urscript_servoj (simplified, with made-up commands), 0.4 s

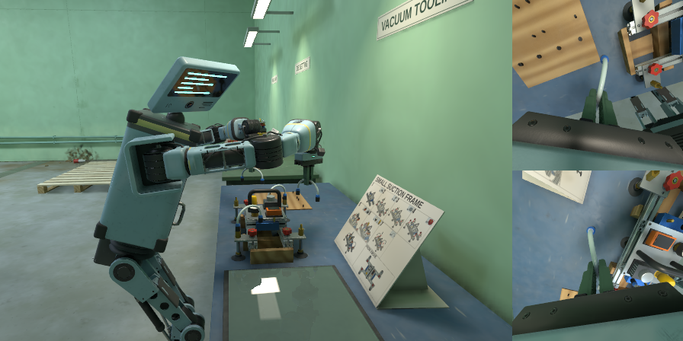R joints 116 14 -85 64 93 -99 -64, 586 -86 217, -1 0 -100, -91 -42 0, 7. L joints 112 55 -79 119 -82 100 27, 413 243 208, 1 0 -100, -62 -78 0, 7. Torso joints 462. Base. Camera 159 -1299 529, 17 96 -20, 98 -18 -1
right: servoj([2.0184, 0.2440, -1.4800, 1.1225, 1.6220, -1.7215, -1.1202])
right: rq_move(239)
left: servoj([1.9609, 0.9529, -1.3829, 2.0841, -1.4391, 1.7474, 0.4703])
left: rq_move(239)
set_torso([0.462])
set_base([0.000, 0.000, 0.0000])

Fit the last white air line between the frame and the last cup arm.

right: servoj([2.0184, 0.2428, -1.4804, 1.1203, 1.6218, -1.7218, -1.1213])
right: rq_move(255)
left: rq_move(255)
set_base([-0.031, -0.059, -0.0410])
